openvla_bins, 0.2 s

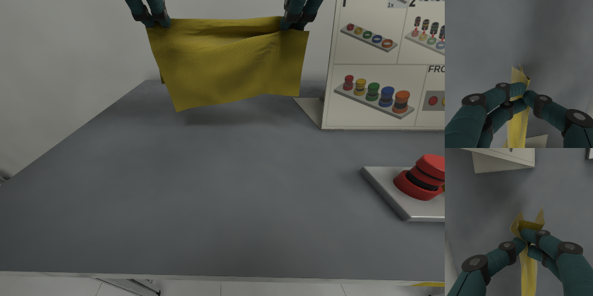R 101 -194 219, 0 58 82, 0 82 -58, 0, tips 0 0 144, 12 10 147, -12 16 144. L -94 -183 210, 0 58 81, 0 -81 58, 0, tips 0 14 143, 12 1 143, -12 4 144. Base. Head 0 40. Camera 195, 0 -77 -64

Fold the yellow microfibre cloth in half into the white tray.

127 119 119 138 128 128 0 128 128 128 128 128 128 128 128 128 127 119 119 139 128 128 0 128 128 128 128 128 128 128 128 128 128 128 128 128 128
